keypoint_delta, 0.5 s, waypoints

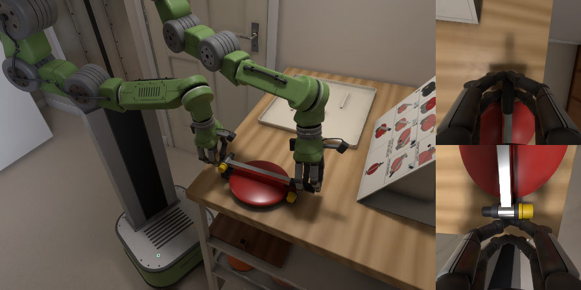R -49 611 664, 14 99 9, -48 15 -86, 0, tips 17 -2 144, 18 6 145, -18 4 144, -18 -4 144. L 206 601 528, 9 96 -25, -48 -18 -86, 0, tips 20 4 146, 18 -9 146, -18 -17 146, -18 17 146. Base. Camera 671, -5 64 77, 100 7 0

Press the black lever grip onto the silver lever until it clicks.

R493497504506499506499502493t501488502i500508502m500509502r500491502 L501506497497501503497501504t499495498i500507497m500507498r500493498 B500500500
